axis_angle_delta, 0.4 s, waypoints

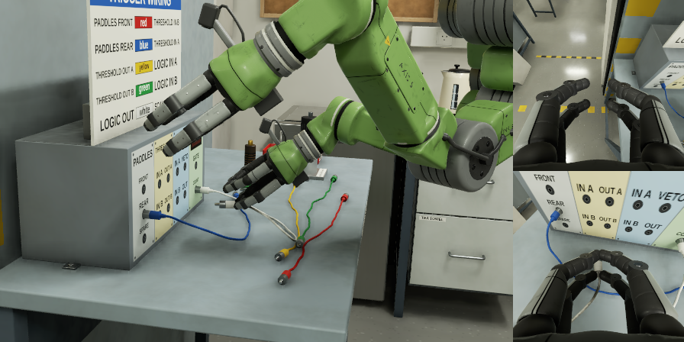R 512 48 970, 79 20 -58, 25 -97 0, 0, tips 18 -2 145, 18 6 146, -18 8 146, -18 -10 146. L 493 469 1164, 79 -1 -62, 0 -100 0, 26, tips 18 21 147, 18 -21 146, -18 -21 146, -18 21 147. Base. Camera 238 1187 1300, 20 -95 -23, -98 -21 3

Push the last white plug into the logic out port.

right position: 5.4 -7.6 -0.6; rotation: -0.02 -0.01 -1.00 11.9; thumb: 0.0 3.2 -2.5; index: 0.0 -4.5 -3.9; middle: 0.0 -4.5 -3.9; ring: 0.0 4.6 -3.9
left position: 0.0 0.0 0.0; rotation: -0.66 -0.74 0.16 0.2; gripper: 2.6; thumb: 0.0 0.0 0.0; index: 0.0 0.0 0.0; middle: 0.0 0.0 0.0; ring: 0.0 0.0 0.0
base: 0.0 0.0 0.0
